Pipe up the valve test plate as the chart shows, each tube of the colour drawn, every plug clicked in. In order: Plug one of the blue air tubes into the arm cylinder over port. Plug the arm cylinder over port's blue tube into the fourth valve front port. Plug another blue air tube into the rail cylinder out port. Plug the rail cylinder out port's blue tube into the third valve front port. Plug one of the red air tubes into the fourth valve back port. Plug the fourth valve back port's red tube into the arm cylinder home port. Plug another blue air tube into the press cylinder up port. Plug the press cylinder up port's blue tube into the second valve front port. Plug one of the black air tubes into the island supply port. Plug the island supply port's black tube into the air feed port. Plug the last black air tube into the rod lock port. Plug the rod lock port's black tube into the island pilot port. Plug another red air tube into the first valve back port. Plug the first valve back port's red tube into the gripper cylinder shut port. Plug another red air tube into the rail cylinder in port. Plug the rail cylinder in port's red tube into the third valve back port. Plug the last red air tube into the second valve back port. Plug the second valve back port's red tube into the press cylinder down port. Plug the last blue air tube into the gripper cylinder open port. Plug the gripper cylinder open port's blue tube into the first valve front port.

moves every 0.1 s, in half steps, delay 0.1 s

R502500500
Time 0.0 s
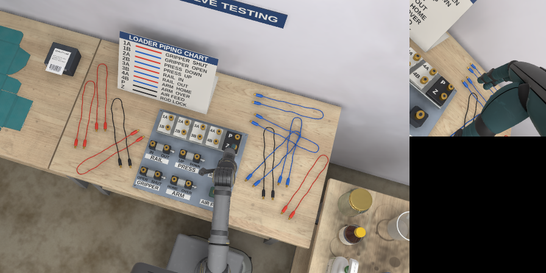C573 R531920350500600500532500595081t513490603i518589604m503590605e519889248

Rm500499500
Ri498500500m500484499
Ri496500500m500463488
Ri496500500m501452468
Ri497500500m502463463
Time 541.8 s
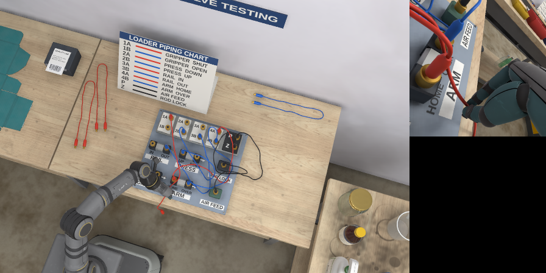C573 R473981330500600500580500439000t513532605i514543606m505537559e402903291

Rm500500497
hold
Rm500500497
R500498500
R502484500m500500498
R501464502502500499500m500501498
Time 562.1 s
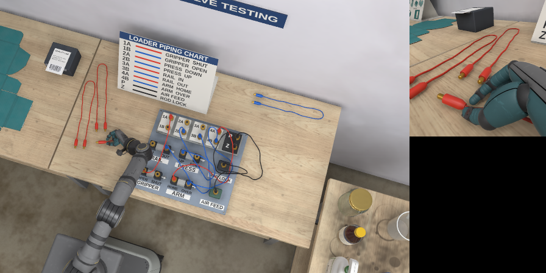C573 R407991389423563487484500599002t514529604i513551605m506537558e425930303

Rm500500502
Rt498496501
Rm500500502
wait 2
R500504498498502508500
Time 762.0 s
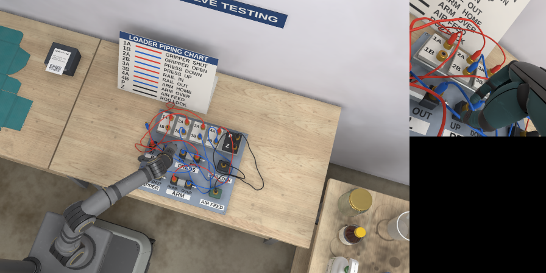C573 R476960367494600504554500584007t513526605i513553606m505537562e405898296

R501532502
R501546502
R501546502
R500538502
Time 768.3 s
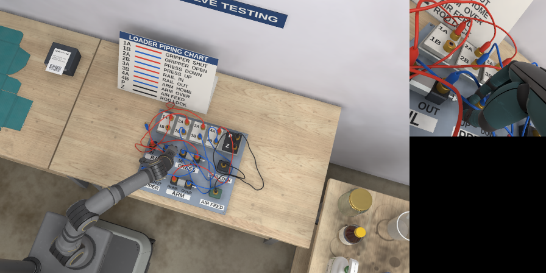C573 R476970367494600504554500584004t513527604i513551606m505536562e407899297

hold
hold
R500502500
hold
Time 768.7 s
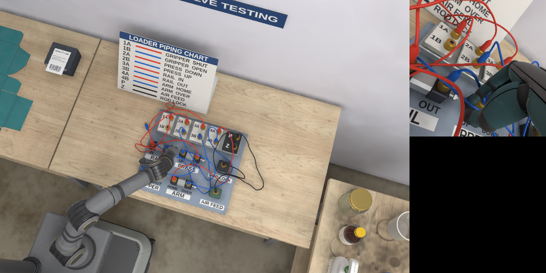C573 R476971367494600504554500584004t513527604i513551606m505537562e407899297

hold
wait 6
R500494500505500497500t500498500i500502500
R498488500510502494500
R498484500519502488500
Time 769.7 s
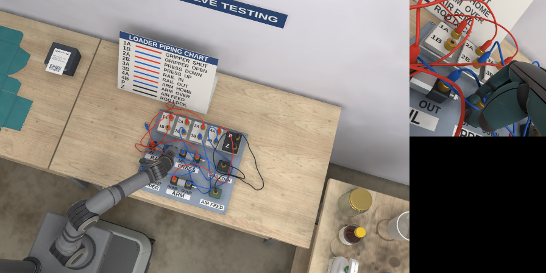C573 R476971367494600504554499584005t513527604i513552606m505537562e407899297

R497484497527502484500
R499488496531502481500
R497490495531502481500
R499494496525502483500
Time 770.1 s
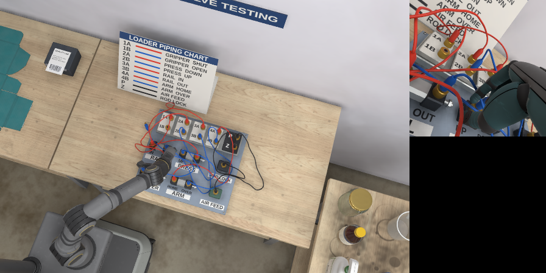C573 R476969367500599515554487583007t513525604i513553606m505537562e406896292

R499496496518502486500e506494465
R500498498511502490500
hold
hold
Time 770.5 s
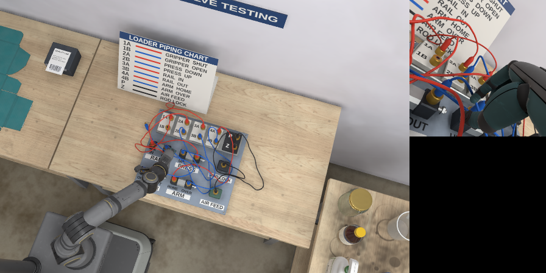C573 R476967367510595529553470579007t513525604i513553606m505537562e406895286

hold
hold
R499504504i500499500
R496508507t500504499i500495499m500500499
R495514511t500501500i500499500m500500501
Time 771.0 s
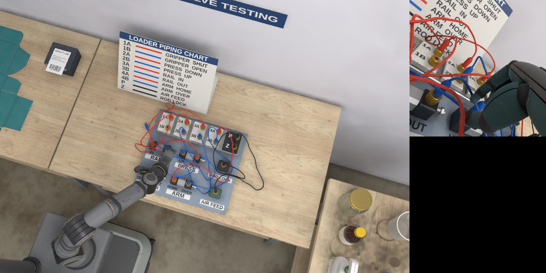C573 R476967367511595529553469579007t513525604i513553606m505537562e407895286

R497520514t500503500i500496499m500500499
R497520512t500499500i500502500m500500501
R500516508
Rt500499500
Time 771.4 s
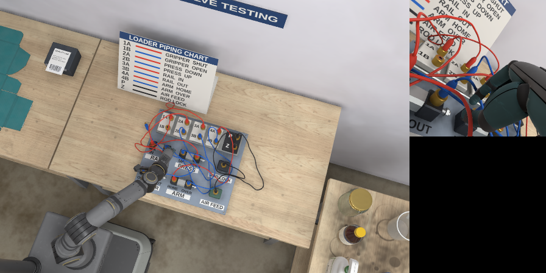C573 R475970369511595529553469579003t513528604i513550605m505537562e408896286

R499504504
hold
hold
hold
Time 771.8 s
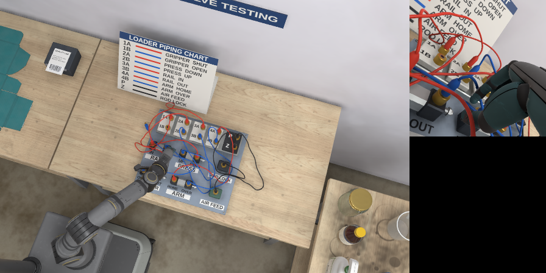C573 R475971369511595529553469579005t513526604i513552605m505537563e409896286

hold
hold
hold
Ri499500501
R500500502
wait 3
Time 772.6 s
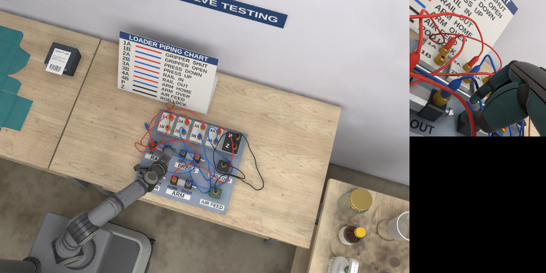C573 R475971370511595529553469579005t513526604i513552606m505537563e409896286

Ri500500499
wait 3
R499504504
R499506506
R500510508
R500510508
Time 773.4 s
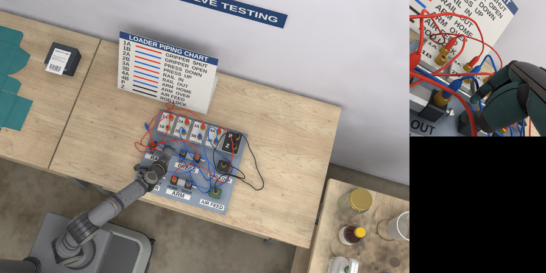C573 R474972370511595530553469579005t513526604i513552605m505537563e410896286

hold
hold
hold
hold
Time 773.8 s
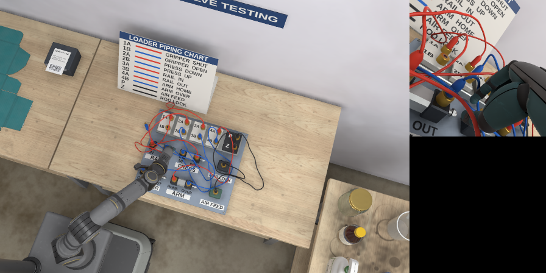C573 R474973371511595529553469579005t513526604i513552605m505537563e411897287

hold
R500504502
R501508506
R500512508
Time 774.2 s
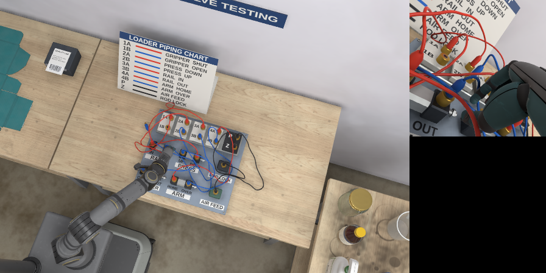C573 R474973371511595529553469579005t513526604i513552605m505537563e411897287

R500514508
hold
hold
hold
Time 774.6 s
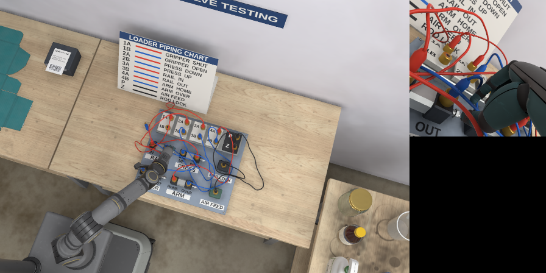C573 R474975372511595530553469579005t513526604i513552605m505537563e412898287

hold
R502498500i499501501
R501494502t500501500i500499500
Rt500504500i501495500
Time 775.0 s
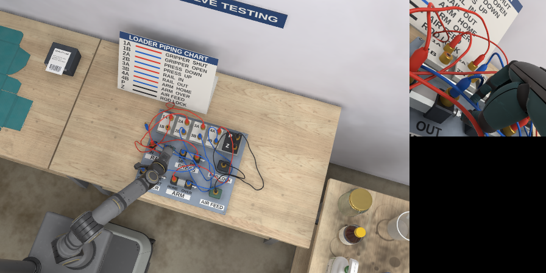C573 R474975372511595530553469579006t513526604i513552606m505537563e412898287

Ri501494500
Ri501495500
Rt500503501i501494500
Rt500503500i501494499
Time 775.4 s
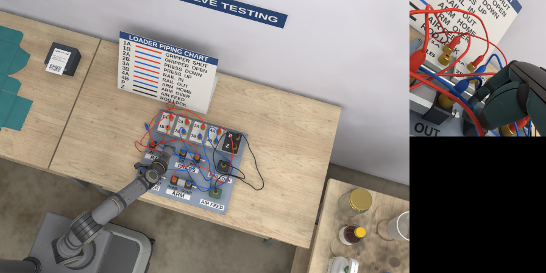C573 R474975372511595529553469579000t513530604i514547606m505537563e412898287

Rt500504500i501494499
Rt500506500i501494498
hold
Ri500496499
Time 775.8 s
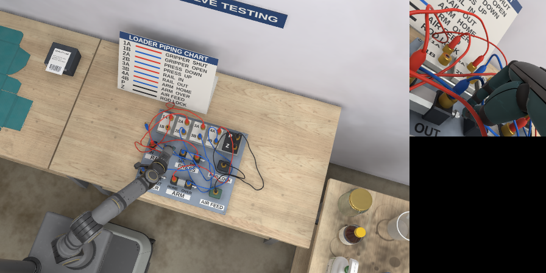C573 R474975372511595529553469579000t513532605i514545606m505537563e412898287

Rt500506498i501492498m500500499
Rt500508497i501489496m500500497
Rt501509497i502488496
Rm500500497
Rm500500497
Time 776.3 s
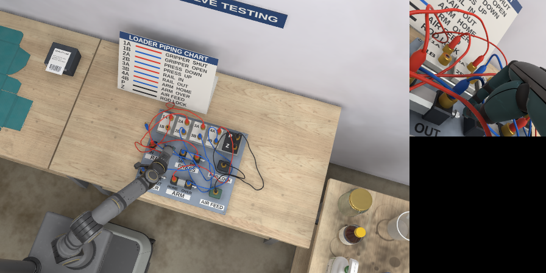C573 R474975372511595529553469579000t513532605i514545606m505537560e412898287

hold
Rm500500497
hold
Rm500500498
R500492498
R501480494500500502500
R504460491
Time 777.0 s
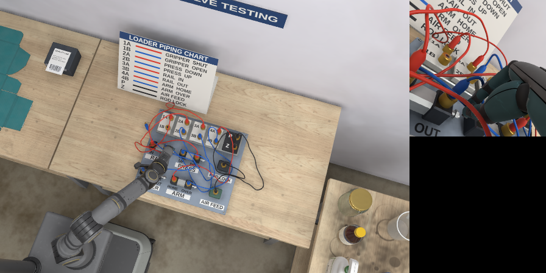C573 R474975372511595529553469579000t513532606i514545606m505537556e412898287

R505444487497500503500
R508428485495500503500
R510420484493500504500
R513414480490500508500
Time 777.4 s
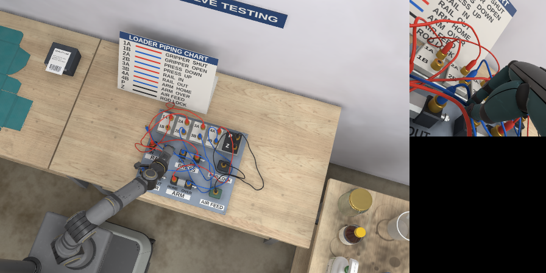C573 R475968371510595529553470579000t513532606i514545606m505537556e407895288

R515412479486500509500
R513410479483498510500
R511412480483498510500
R509410481483498510500
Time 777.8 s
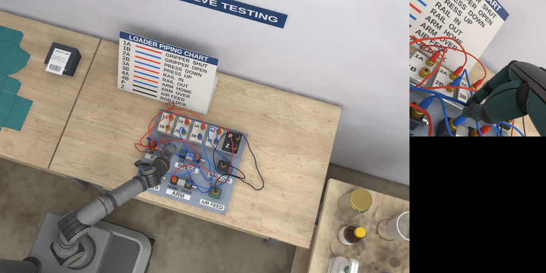C573 R477953367506597522554478581000t513532605i514545606m505537556e402894288

R504410484485498511500
R498410489486496509500
R492410492488496507500
R483412494490494506500
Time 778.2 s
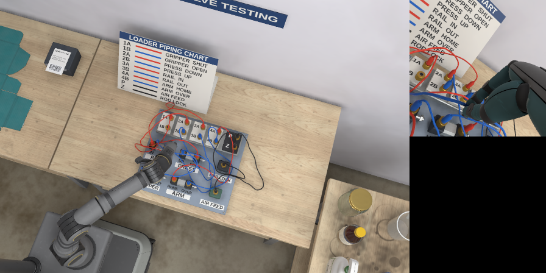C573 R477939364500599514554488584000t513532605i514545606m505537556e402894289

R474412496491494504500
R470414497493492504500
R465416500493492504500
R463420499493490504500
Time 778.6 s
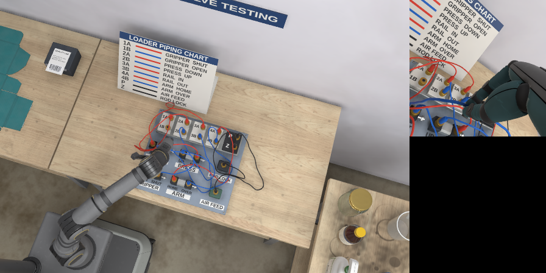C573 R474925363497600509551494586000t513532605i514545606m505537556e403894290

R461428501493490504500
R465438500
R471452499495494503500
R480466499
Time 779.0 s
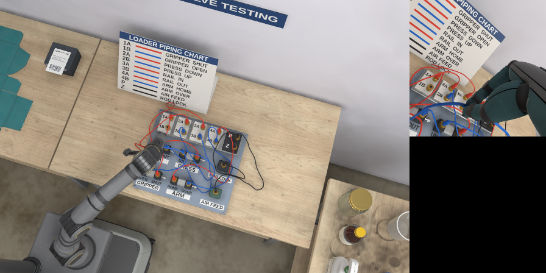C573 R468912363495600505547498588000t513532605i514545606m505537556e404895292

hold
R496492501
hold
hold
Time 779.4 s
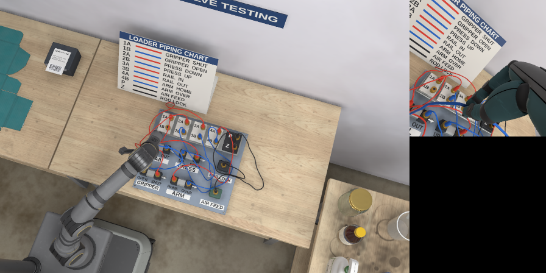C573 R465908363494600503546500589000t513532605i514545606m505537556e404896292

hold
hold
hold
hold
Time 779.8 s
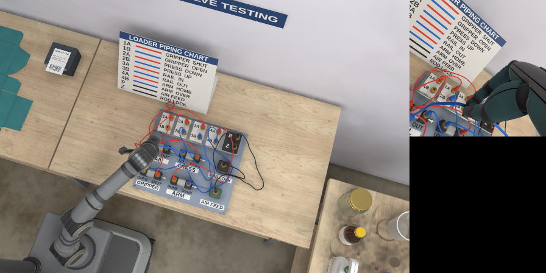C573 R465908363494600503545500589000t513532605i514545606m505537556e404896293

hold
hold
hold
hold
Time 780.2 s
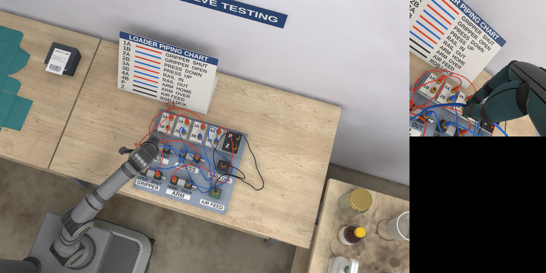C573 R465908363494600503545500589000t513532605i514545606m505537556e404896293

hold
hold
hold
hold
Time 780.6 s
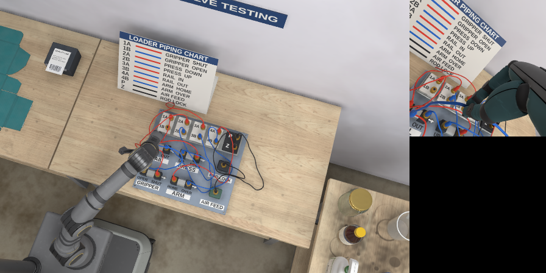C573 R465908363494600503545500589000t513532605i514545606m505537556e404896293

hold
hold
hold
hold
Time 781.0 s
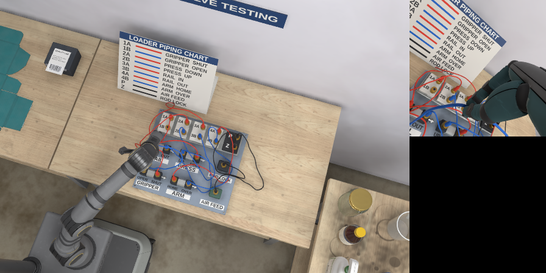C573 R465908363494600503545500589000t513532605i514545606m505537556e404896293

hold
hold
hold
hold
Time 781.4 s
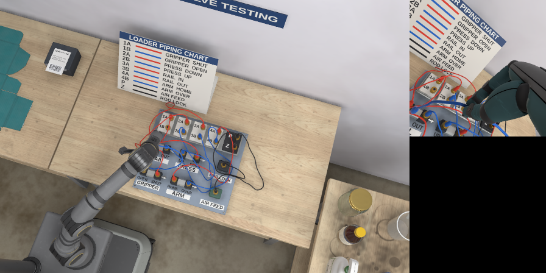C573 R465908363494600503545500589000t513532605i514545606m505537556e404896293

hold
hold
hold
hold
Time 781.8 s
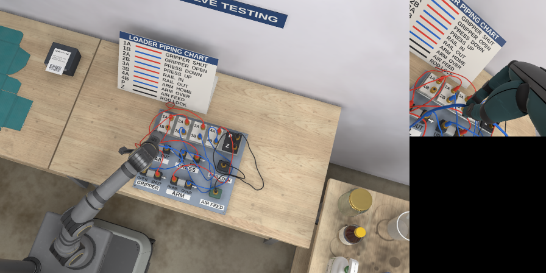C573 R465908363494600503545500589000t513532605i514545606m505537556e404896293

hold
hold
hold
hold
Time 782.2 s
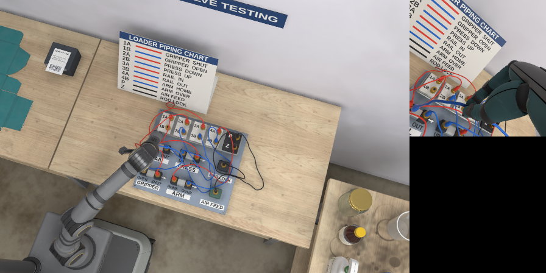C573 R465908363494600503545500589000t513532605i514545606m505537556e404896293

hold
hold
hold
hold
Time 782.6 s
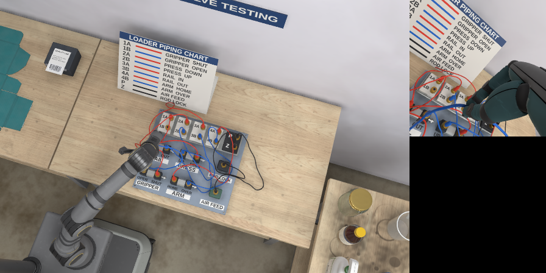C573 R465908363494600503545500589000t513532605i514545606m505537556e404896293

hold
hold
hold
hold
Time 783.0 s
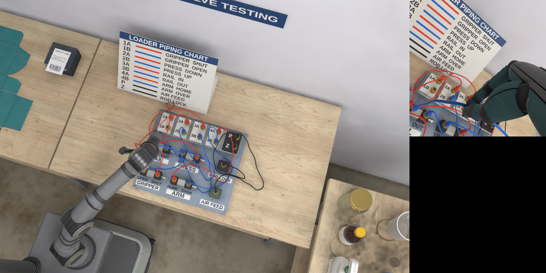C573 R465908363494600503545500589000t513532605i514545606m505537556e404896293

hold
hold
hold
hold
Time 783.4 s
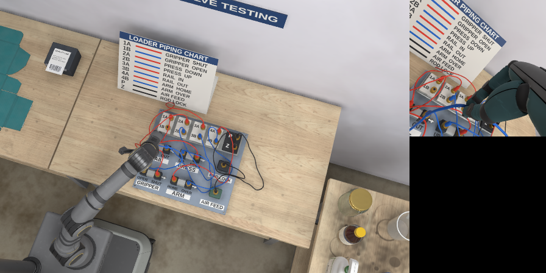C573 R465908363494600503545500589000t513532605i514545606m505537556e404896293

hold
hold
hold
hold
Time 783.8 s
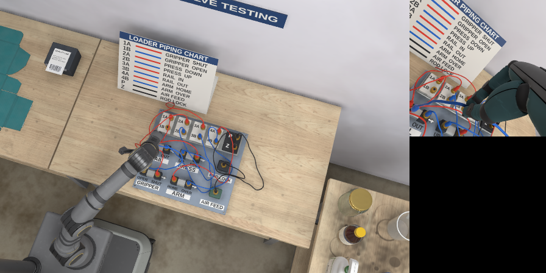C573 R465908363494600503545500589000t513532605i514545606m505537556e404896293

hold
hold
hold
hold
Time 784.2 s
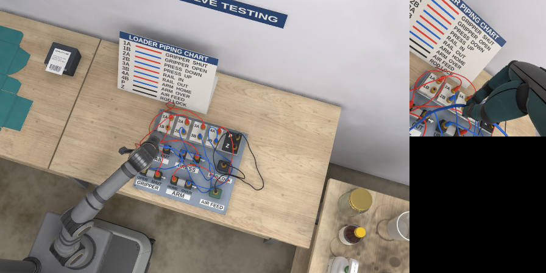C573 R465908363494600503545500589000t513532605i514545606m505537556e404896293

hold
hold
hold
hold
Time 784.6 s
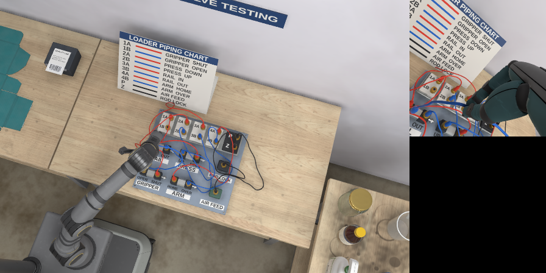C573 R465908363494600503545500589000t513532606i514545606m505537556e404896293

hold
hold
hold
hold
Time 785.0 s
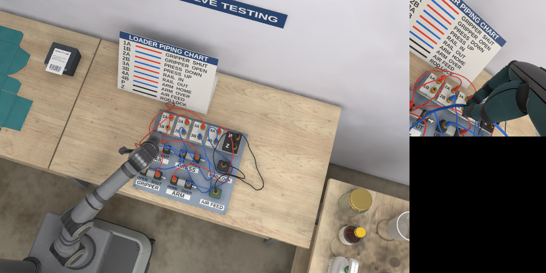C573 R465908363494600503545500589000t513532605i514545606m505537556e404896293

hold
hold
hold
hold
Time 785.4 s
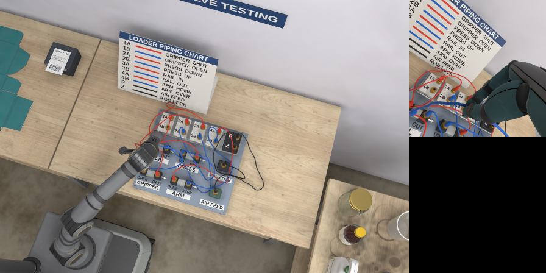C573 R465908363494600503545500589000t513532606i514545606m505537556e404896293

hold
hold
hold
hold
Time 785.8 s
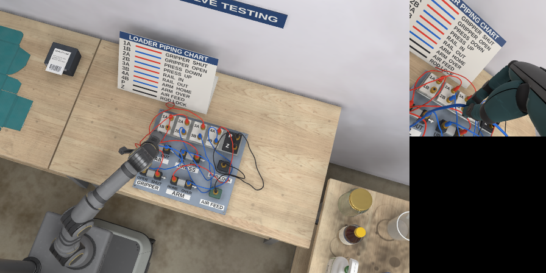C573 R465908363494600503545500589000t513532605i514545606m505537556e404896293

hold
hold
hold
hold
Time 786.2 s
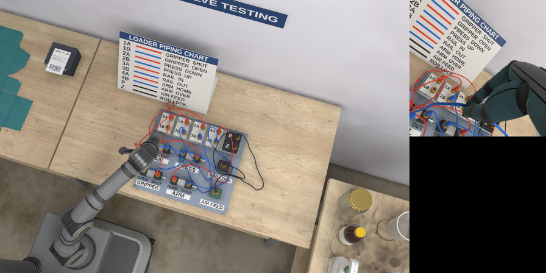C573 R465908363494600503545500589000t513532605i514545606m505537556e404896293

hold
hold
hold
hold
